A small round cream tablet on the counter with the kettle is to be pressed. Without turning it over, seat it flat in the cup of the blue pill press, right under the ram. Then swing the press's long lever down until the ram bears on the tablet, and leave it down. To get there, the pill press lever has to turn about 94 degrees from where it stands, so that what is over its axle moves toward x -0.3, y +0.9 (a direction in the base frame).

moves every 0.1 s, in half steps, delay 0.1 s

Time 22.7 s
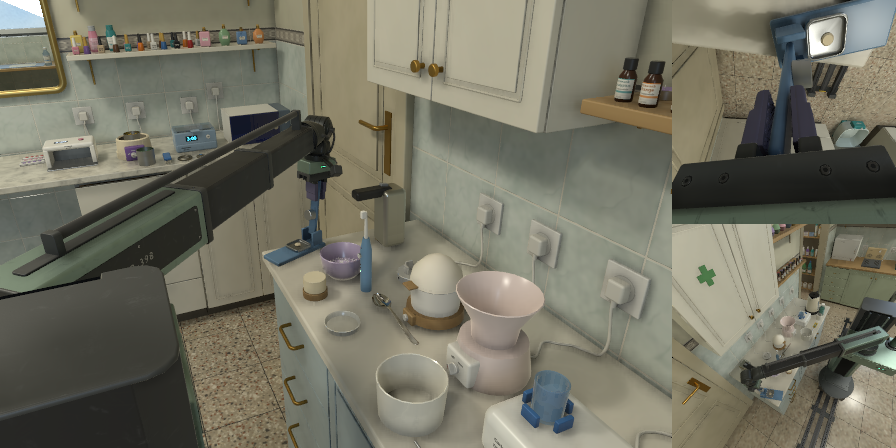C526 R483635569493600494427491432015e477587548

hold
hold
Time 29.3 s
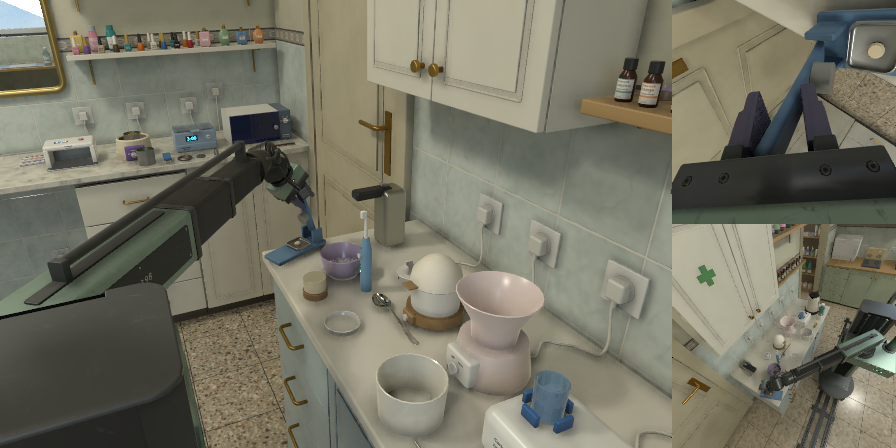C526 R476634563546577544444563447031e447596517

hold
hold
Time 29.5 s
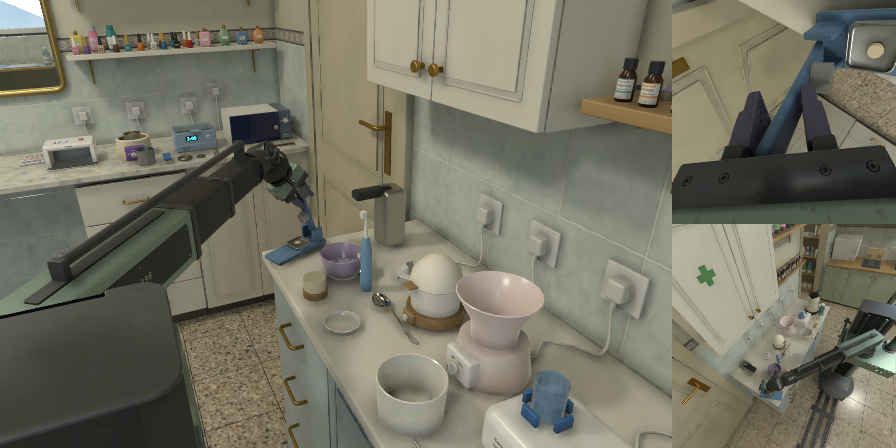C526 R476633563546577544444564447031e447596517

R503494503
R503502503e495510494
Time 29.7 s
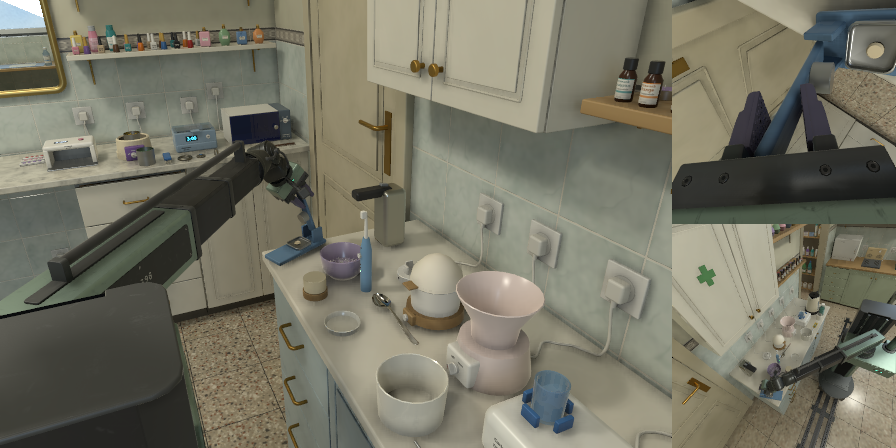C526 R476634563546577544444564447031e447596517

R503506501e495514494
R501502502e495510494
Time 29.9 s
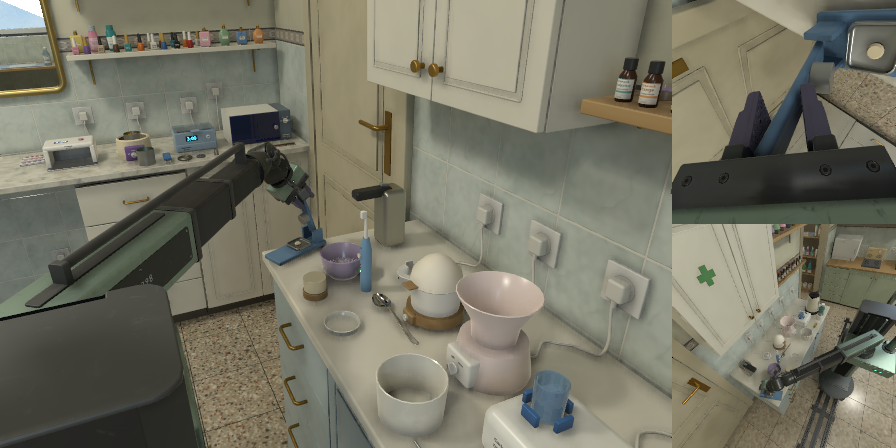C526 R476635563547577544444564447031e447597517

hold
hold
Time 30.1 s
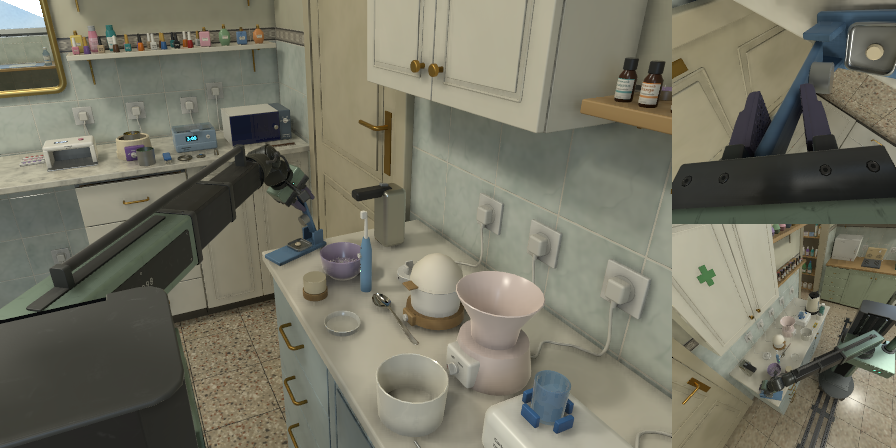C526 R476636563547577544444564448030e447598517

R501492502505500496515
hold
hold
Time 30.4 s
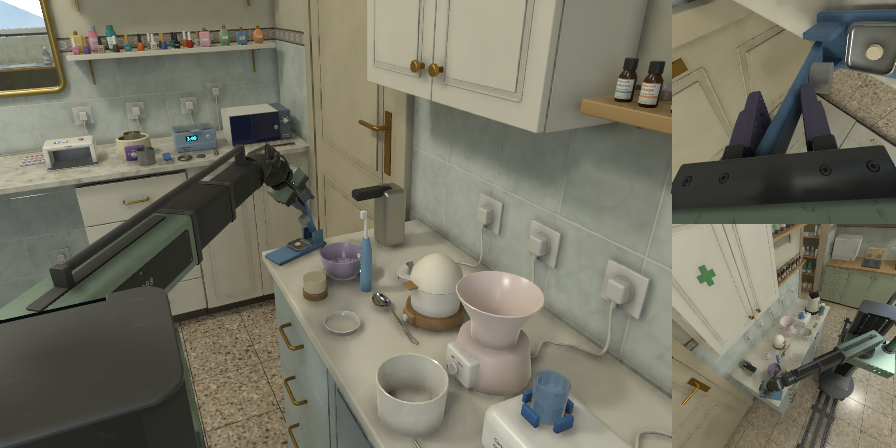C526 R476636563547577544444564447030e447598517

hold
R499494498503500497500
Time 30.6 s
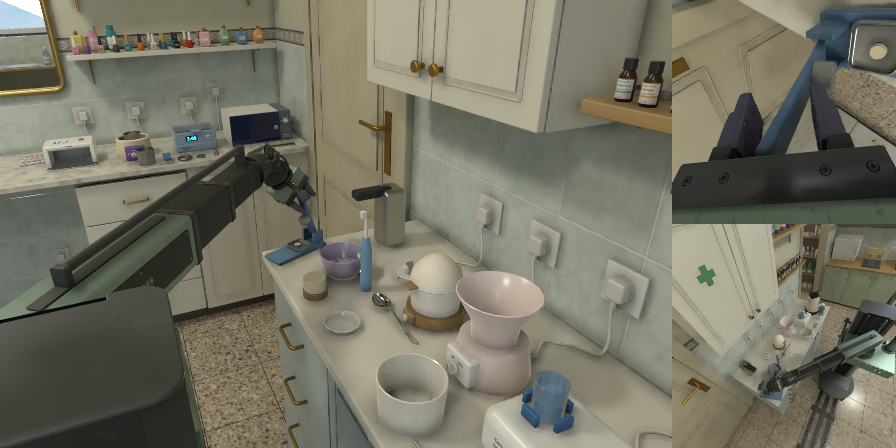C526 R476635563547576545445565448045e447598517

R496488495506500493500
R492480493512498488500
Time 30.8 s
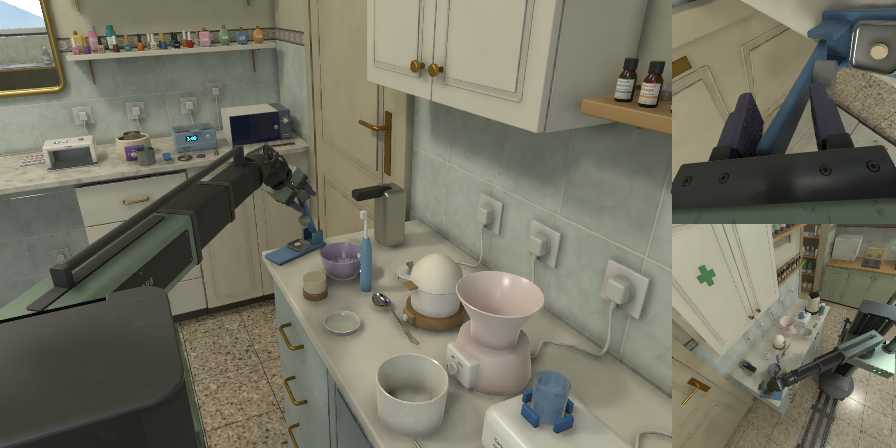C526 R476635563549574546446567449045e447598516

R485470487516498482500
R479460483521498478500
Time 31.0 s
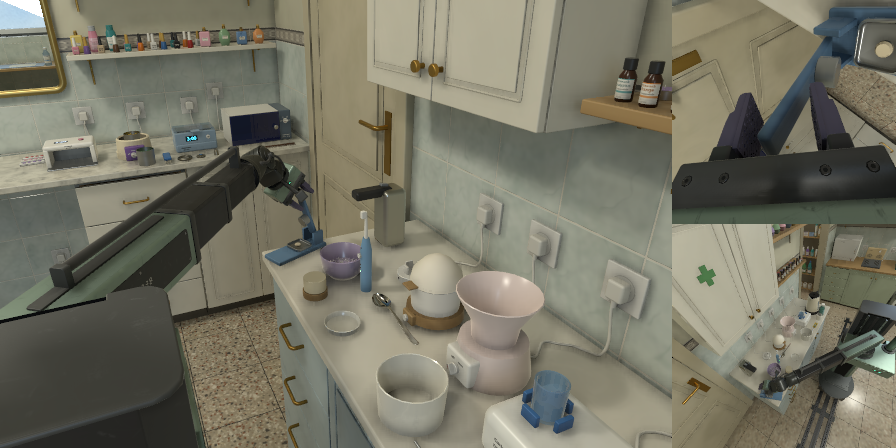C526 R475632562552569550450572452045e445598514

R482454484524500476500
R488450488524500476500
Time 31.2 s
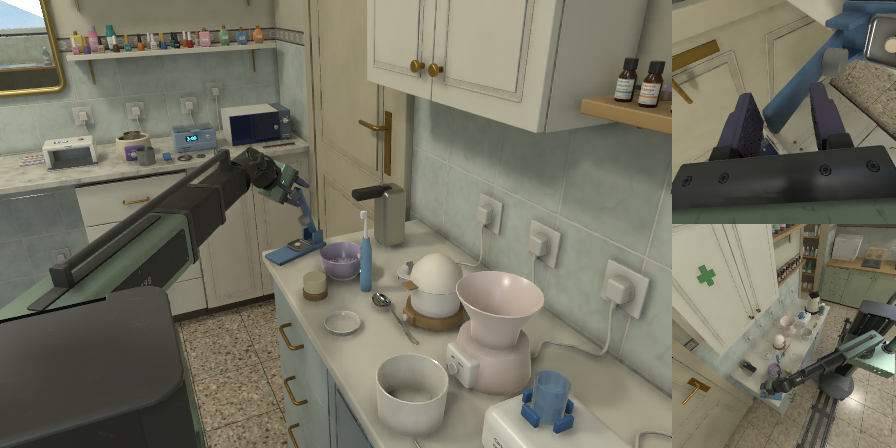C526 R472627560558560556457580458045e440598509

R492450493523500474500
R495448494523500474500
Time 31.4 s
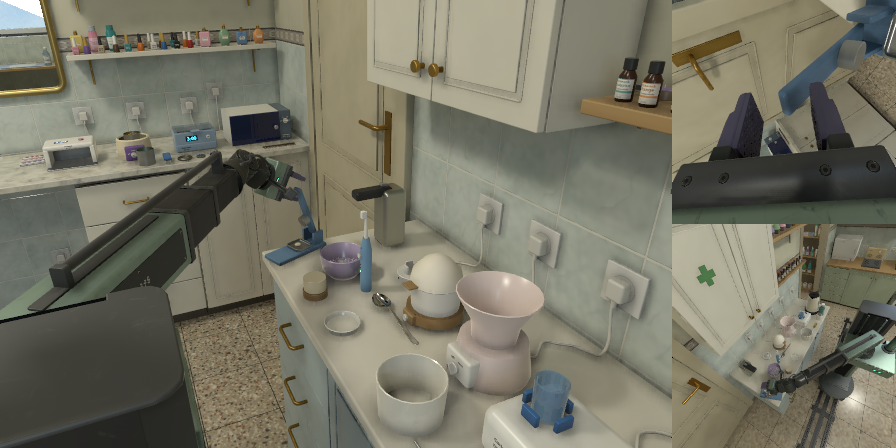C526 R471622559563549561465587466045e437598505

R503450503522500477500
R513456514520500480500
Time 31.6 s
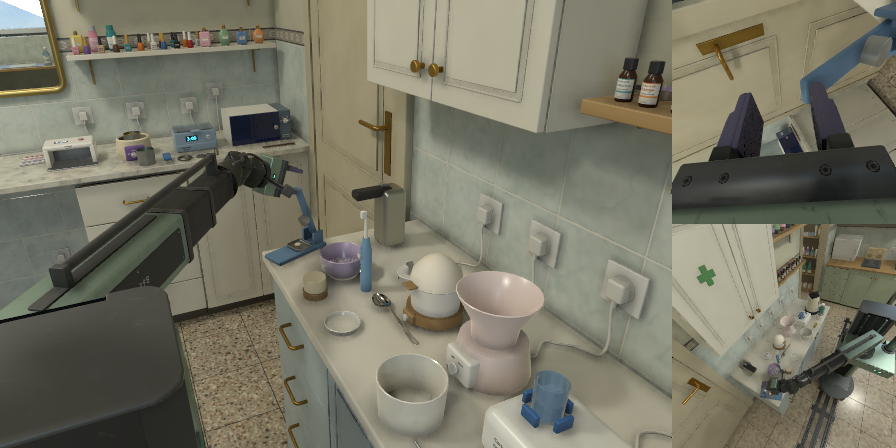C526 R471616558567537564474593474045e434598502

R521476521
R523498522502500499500
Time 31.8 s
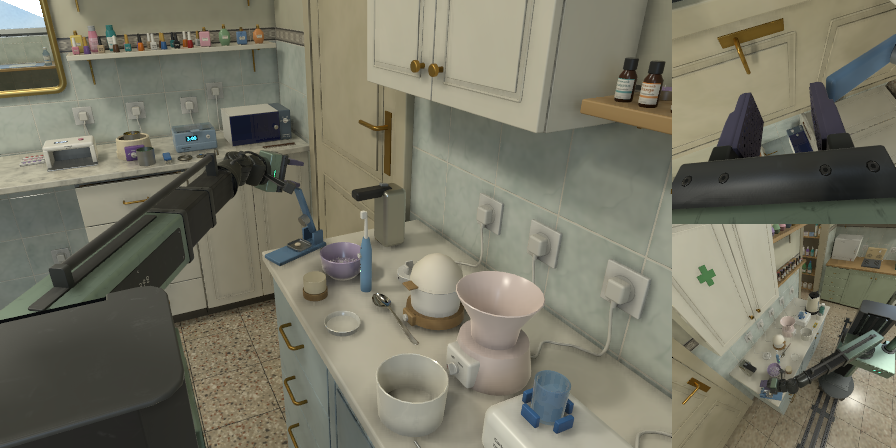C526 R472613560569529566479596479045e434598502

R519512518496500506500
R510518508493500508500
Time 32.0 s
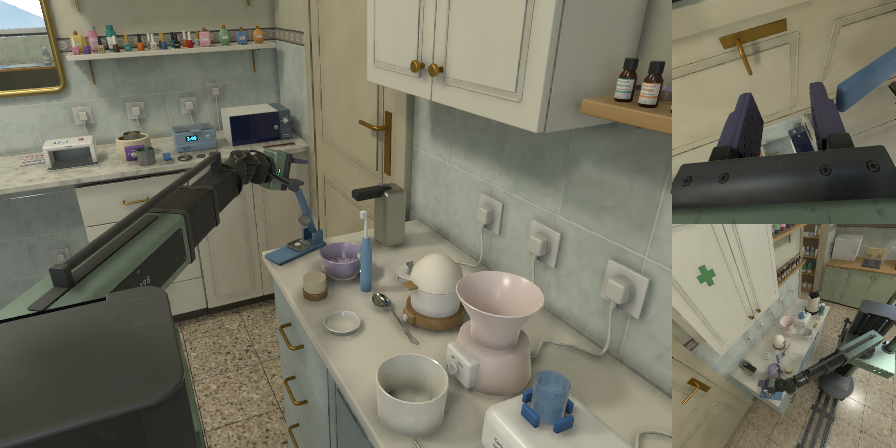C526 R475613562568530566478595479045e436598505

R503518501491500509500
R499518498491500509500
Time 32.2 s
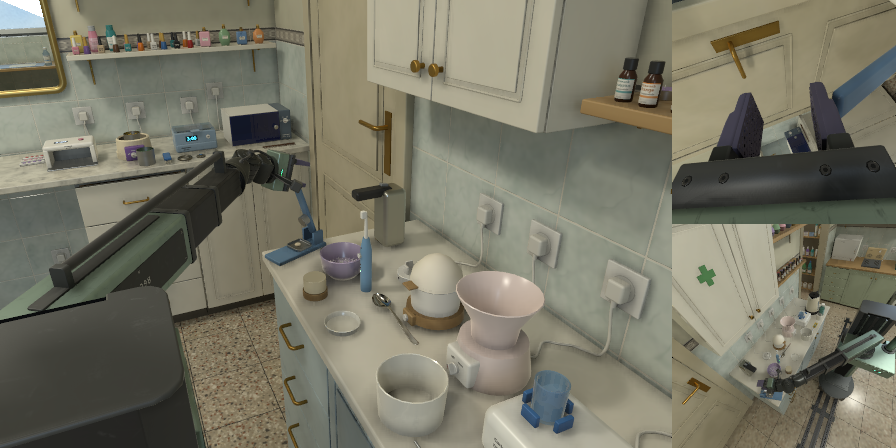C526 R476615563567535565475594476045e438598506

R491518491493500508500
R481520482493500508500
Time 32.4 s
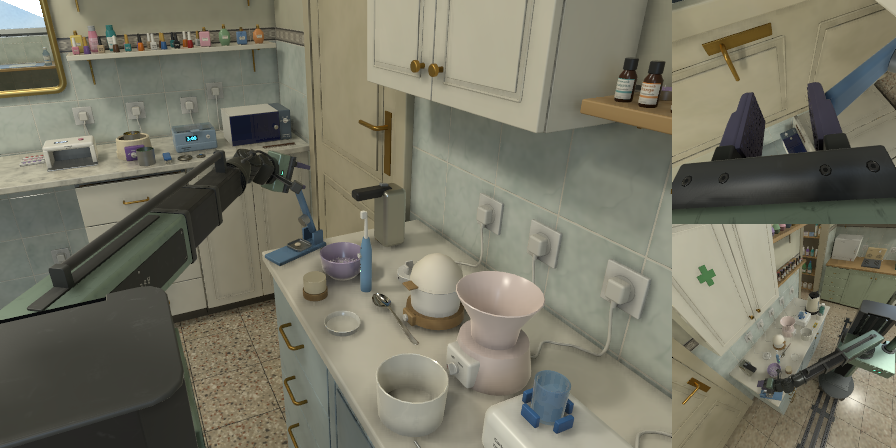C526 R475617563566538564473592473041e438598507

R473524475490502511500
R472528473488500512500
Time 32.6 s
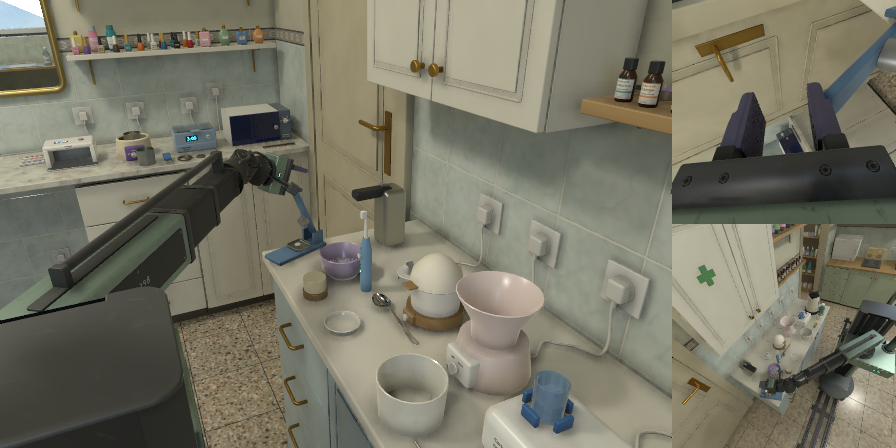C526 R473618560565542563470591471041e437598506

R473530475488500512500
R477530478486500513500
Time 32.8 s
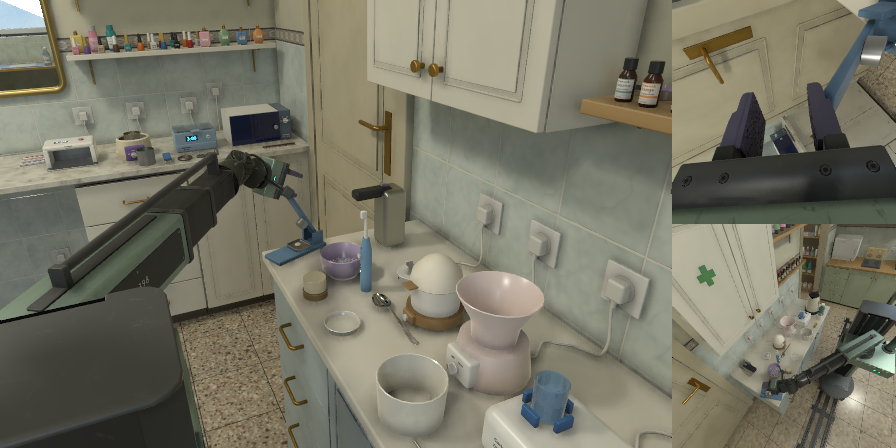C526 R469621557563547561466588467041e435598503

R480528480486500513500
R483528481487500515500
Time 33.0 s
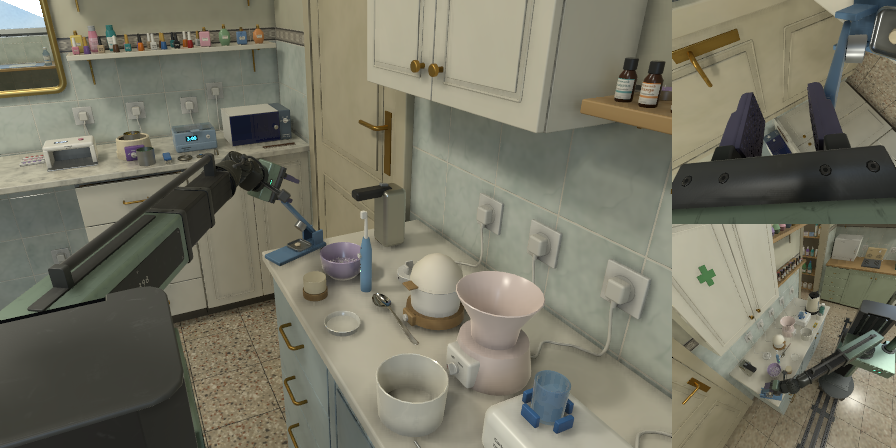C526 R467624555561553559462585463042e434598502

R484528483487502515500
R487526486486502513500
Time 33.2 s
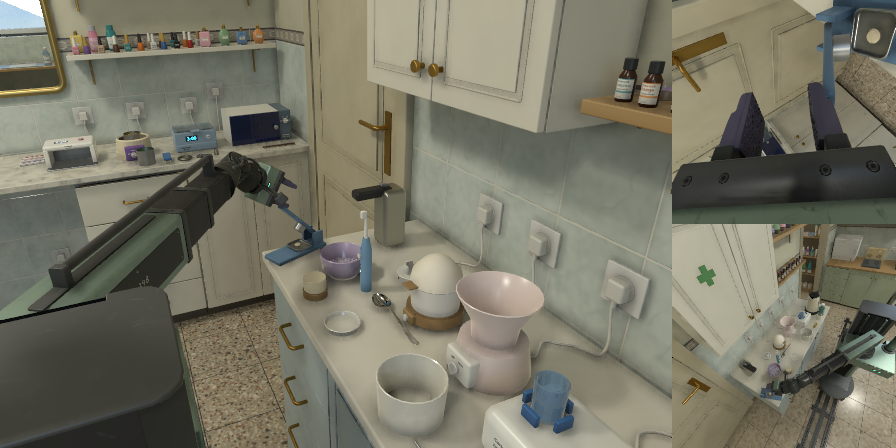C526 R465627553558559557458581459043e433598501

R488524488486500513500
R489524490486500513500
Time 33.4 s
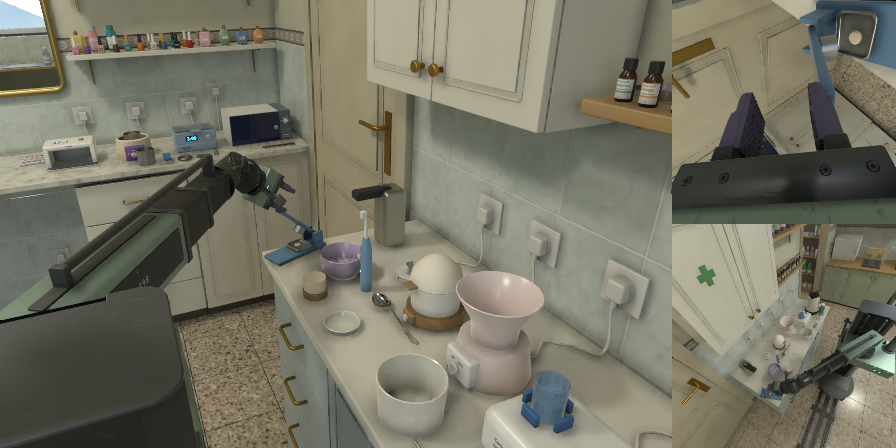C526 R464629552555564553454577456043e433598501

R491524491486500513500
R492524493486500513500
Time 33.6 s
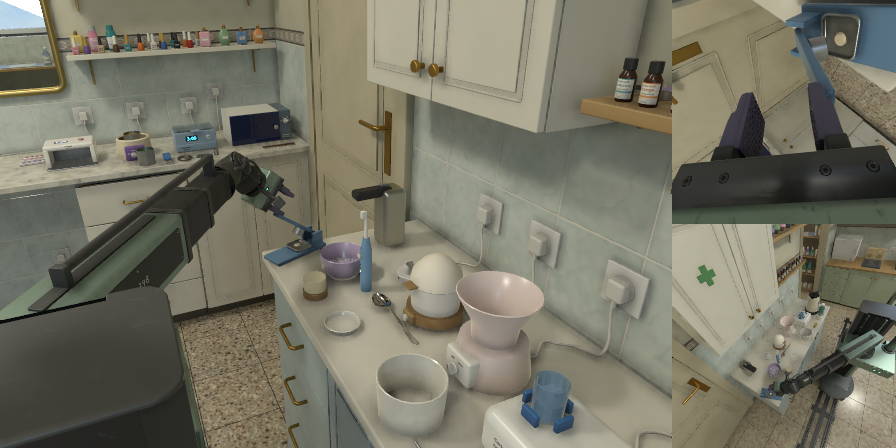C526 R463632551552569551451573452043e433598501

R493522494486500513500
R493520494488500512500
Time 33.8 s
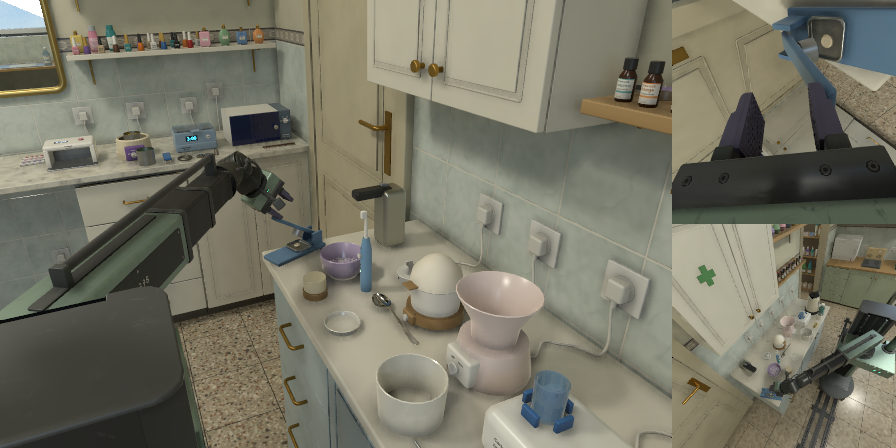C526 R462634550549573547447568449043e434598502

R496520495488500512500
R496518495488500512500
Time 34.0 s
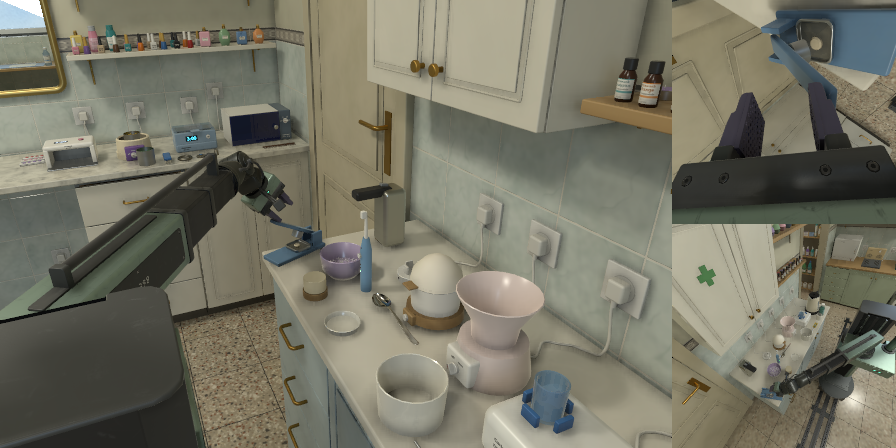C526 R461636549545577544445563446043e435598503

R497512499493500508500
hold
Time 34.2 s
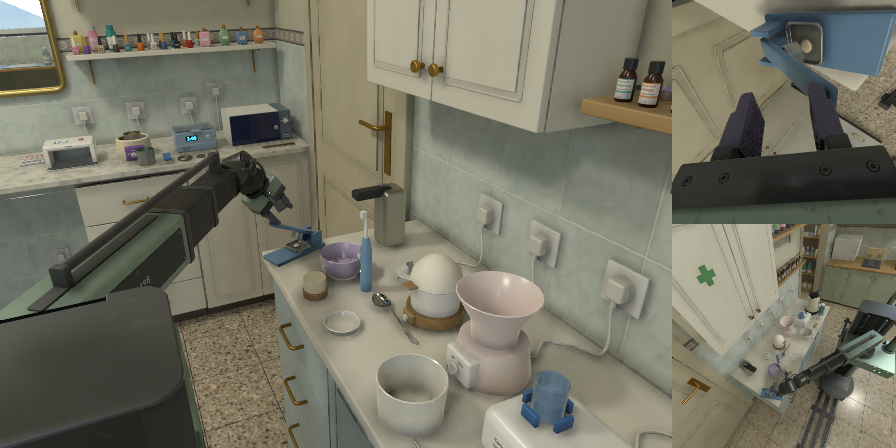C526 R461638549542581541442559443043e436598504

R500502500498500501500
hold
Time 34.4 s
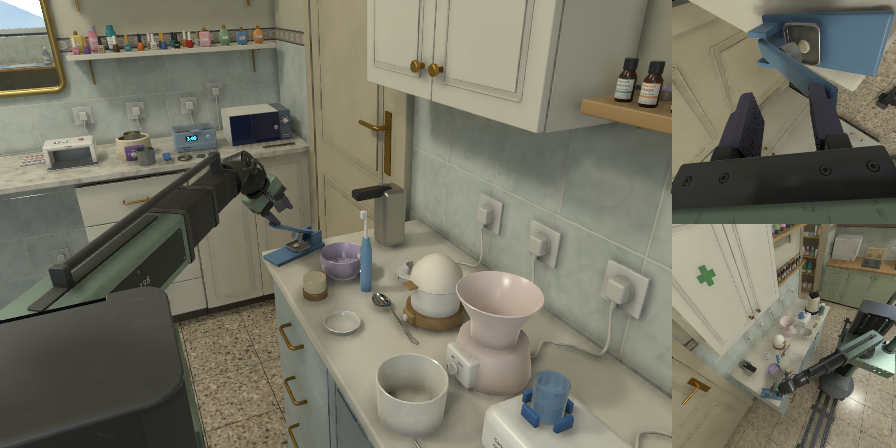C526 R461638549542582540442558443043e436598504

hold
R500508500e500508500
R500524500e500522500
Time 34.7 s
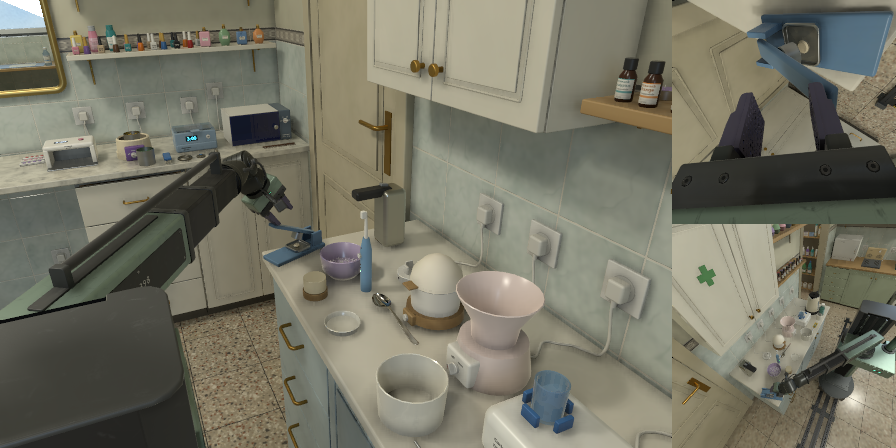C526 R461638549541582540442558443043e436598505

R501540502e501536502
R504550505e504544505
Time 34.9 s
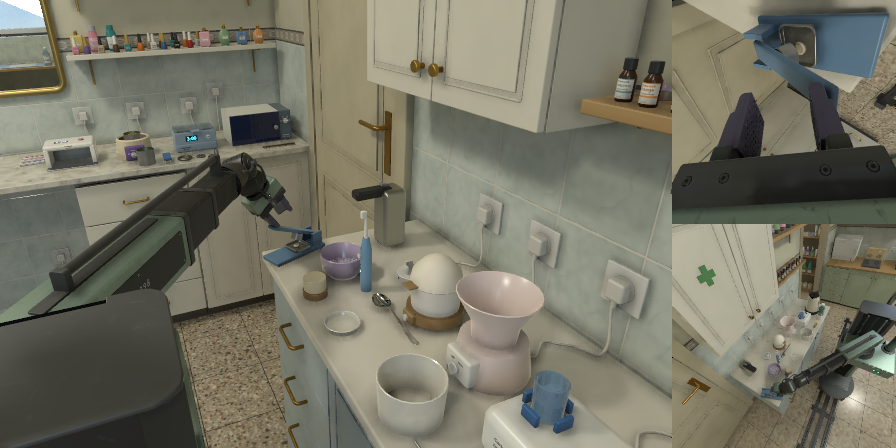C526 R460640548541582540442557443044e436600504

R505550506e504544505
R505542506e501542502
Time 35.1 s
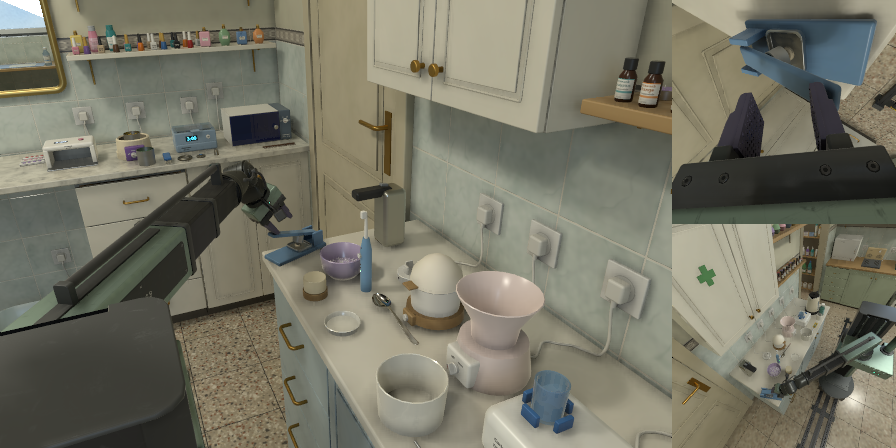C526 R460645548541582540441557442045e436606504

R504528505e500528500
hold
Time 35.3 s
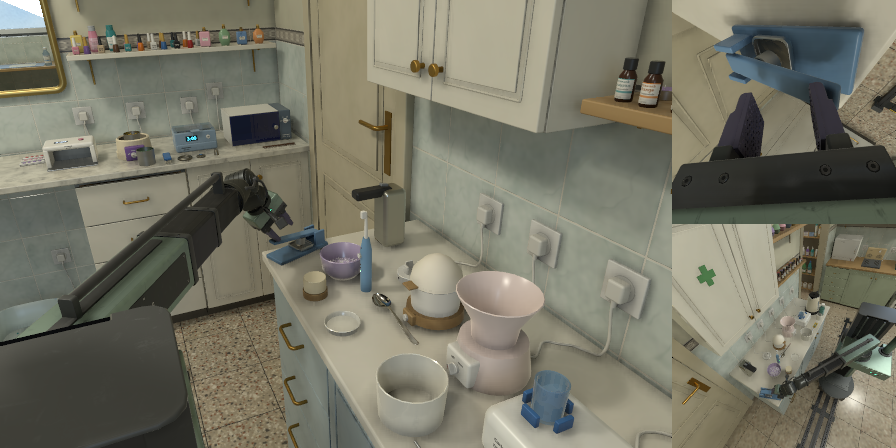C526 R460650548541582540441557442043e436610505

hold
hold
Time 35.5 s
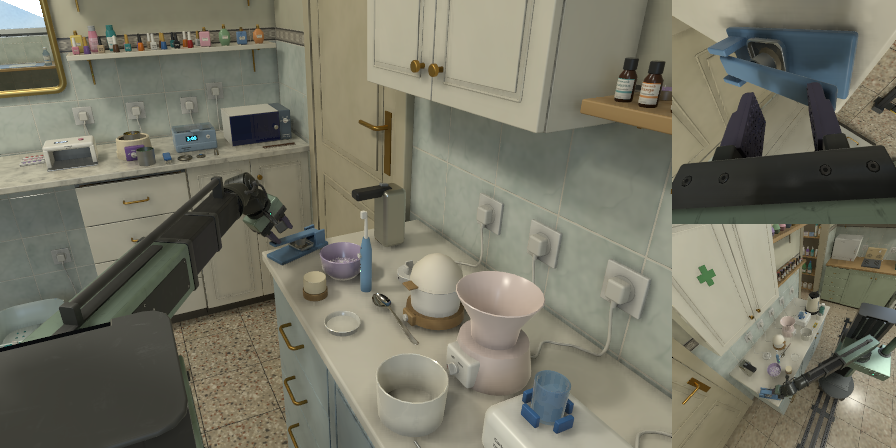C526 R460652548541582540442557442041e436612505

hold
R504492505507502492500
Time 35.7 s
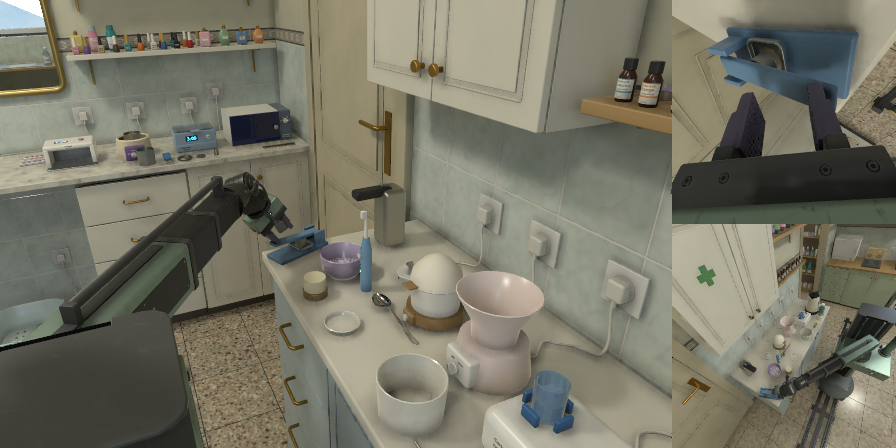C526 R460651548541582540441557442042e436612505

R504482505513502485500
R503470503520500480500
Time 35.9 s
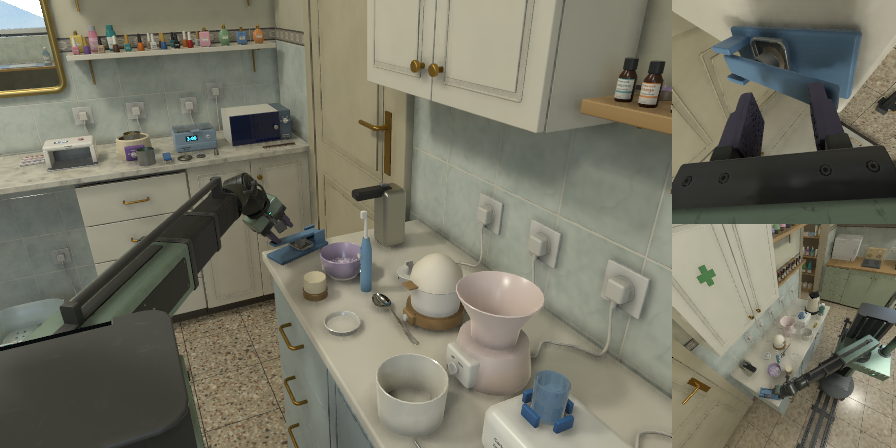C526 R460650548544579542443561445045e435612504

R501458502526500475500
R493450494527500472500
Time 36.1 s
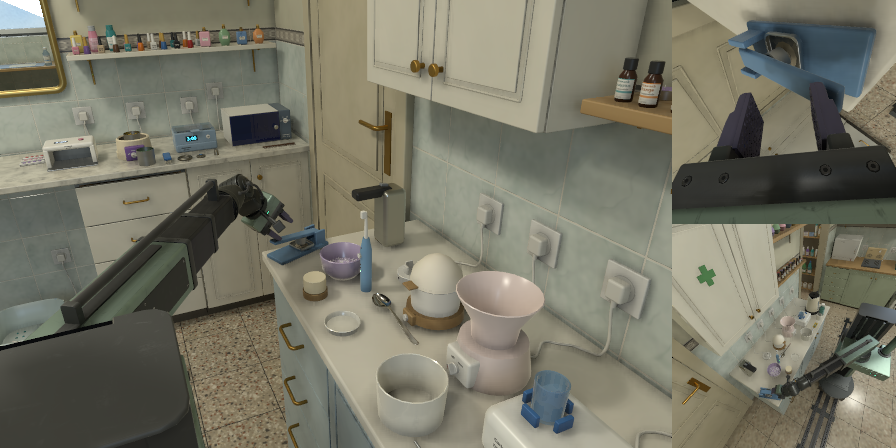C526 R461647549550572548448569450045e433612501

R488448488527500472500
R484446483527500472500
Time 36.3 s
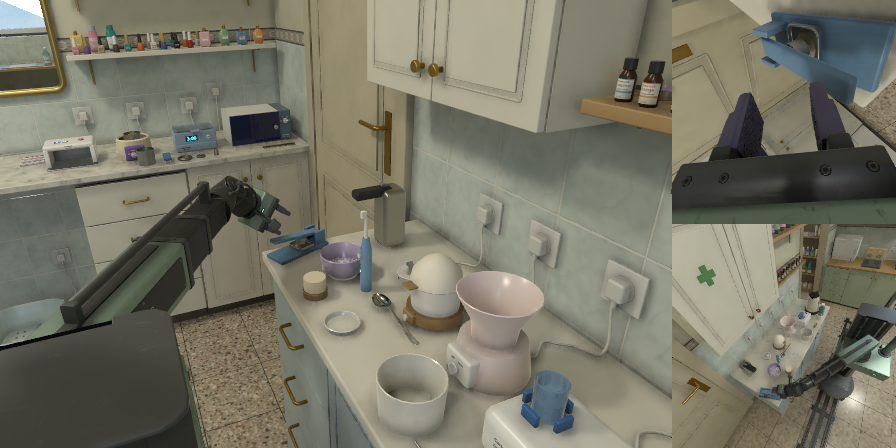C526 R460642548557561555456579457045e430612497

R481444482527500472500
R482450484522500477500
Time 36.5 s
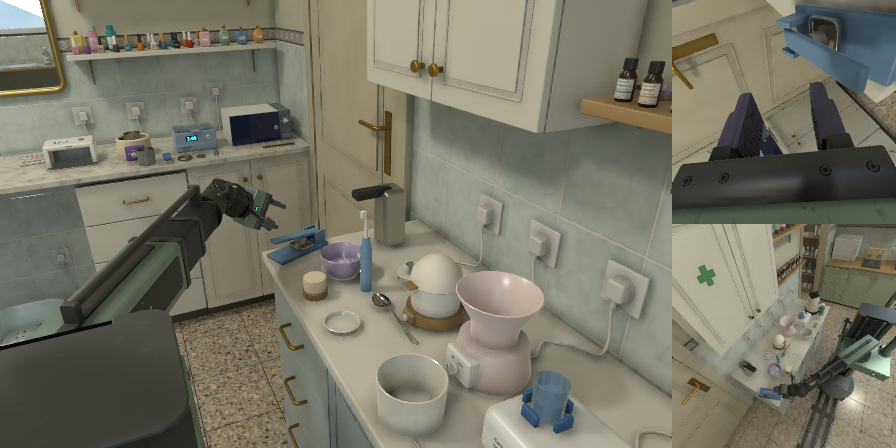C526 R458636546562550560464587465045e426612493

R485460487518500481500
R492476493510500489500
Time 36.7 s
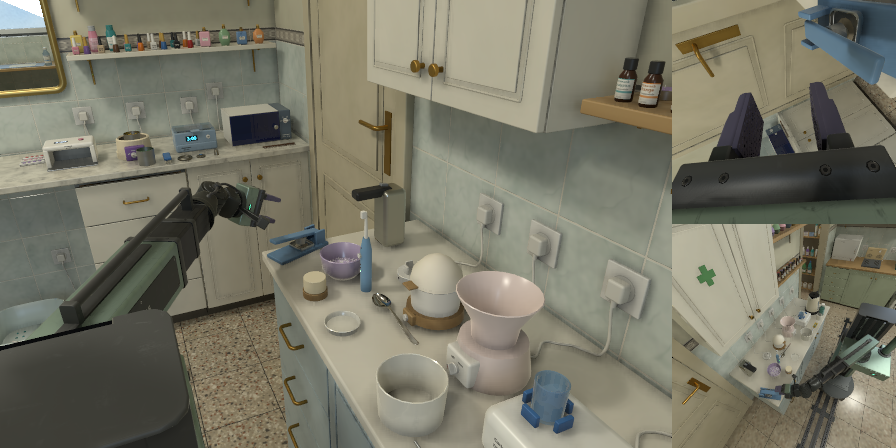C526 R456631544566540564472592472045e422612489

hold
hold
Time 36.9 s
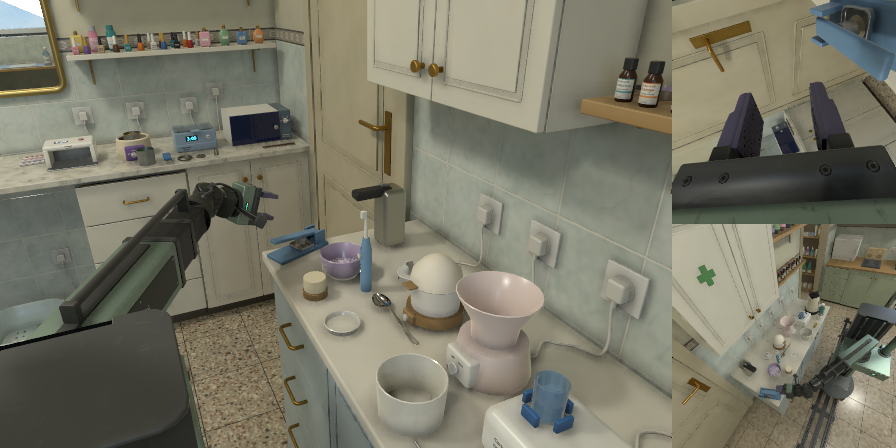C526 R455629543567536565475593475045e421612487

hold
R500498500
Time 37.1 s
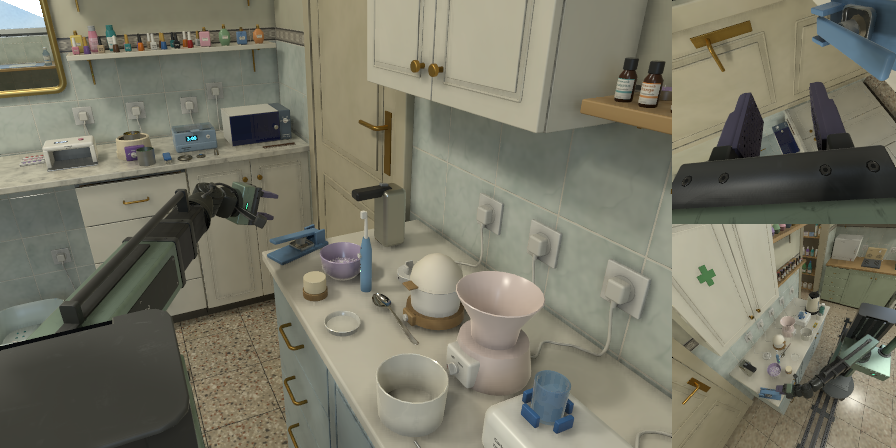C526 R455629544567536565475593475045e421612487

hold
hold
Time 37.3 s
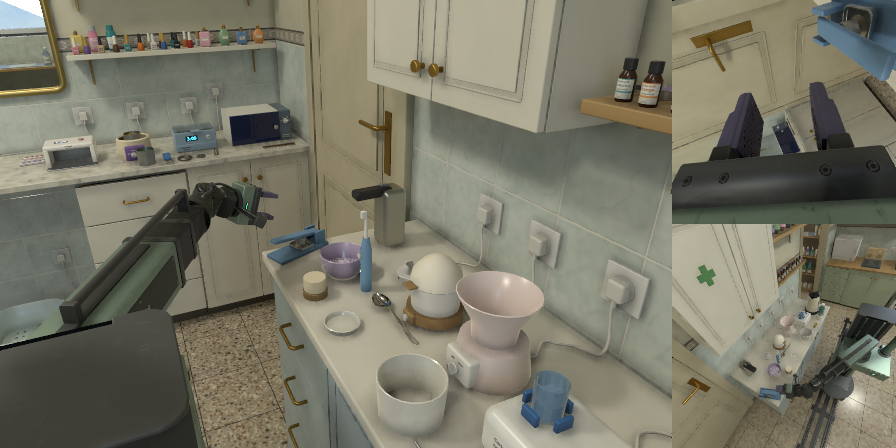C526 R455629544567536565475593475045e421612487

hold
hold
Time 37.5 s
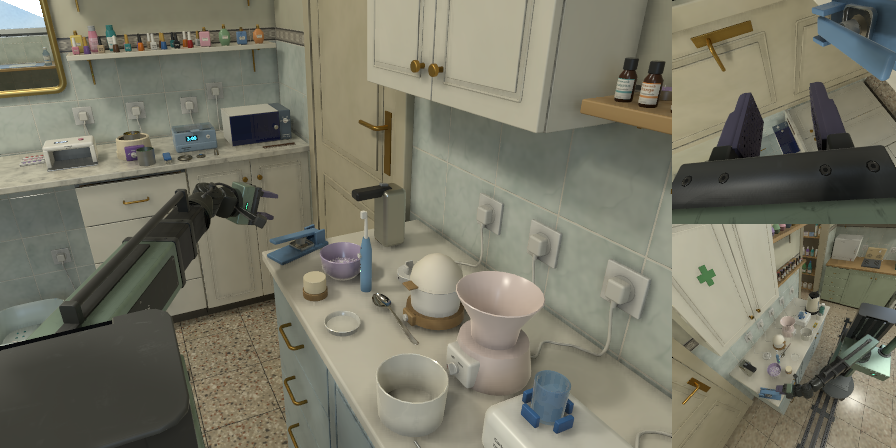C526 R455629544567535565475593475045e421612487

hold
hold
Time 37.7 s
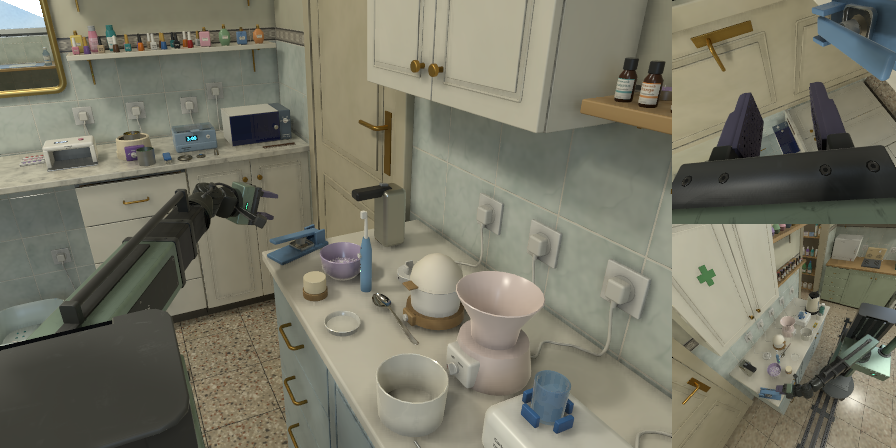C526 R455629544567535565475593475045e421612487

done
